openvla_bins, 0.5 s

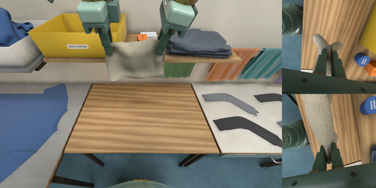R 54 -134 327, -21 50 84, 2 -86 52, 11. L -94 -137 329, 0 53 85, 3 -85 53, 11. Base. Head 0 48. Camera 713, 0 -67 -74

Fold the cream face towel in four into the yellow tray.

128 104 102 128 128 128 14 128 104 101 128 128 128 15 128 128 128 128 128
